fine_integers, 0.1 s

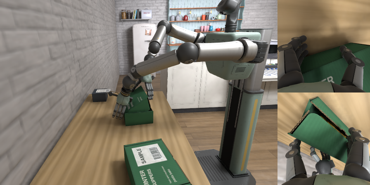R 605 -55 134, 27 6 -96, -70 70 -15, 126, tips 0 -77 144, 23 73 146, 0 74 147, -23 75 146. L 761 22 59, 29 -35 -89, -24 -93 28, 92, tips 0 56 145, 23 -54 147, 0 -54 146, -23 -54 147. Base. Camera 752 1047 541, -11 -94 -34, -99 13 -3
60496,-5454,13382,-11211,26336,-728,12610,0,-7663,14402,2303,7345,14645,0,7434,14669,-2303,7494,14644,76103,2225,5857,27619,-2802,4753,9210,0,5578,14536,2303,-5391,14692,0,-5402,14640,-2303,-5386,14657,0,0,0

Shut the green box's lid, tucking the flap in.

60443,-5260,12191,-11042,26419,-1177,11827,0,-7034,14697,2303,7419,14672,0,7427,14675,-2303,6477,15008,76069,2253,5753,27610,-2710,4806,9212,0,5535,14529,2303,-5424,14689,0,-5412,14719,-2303,-5268,14679,-2,15,1
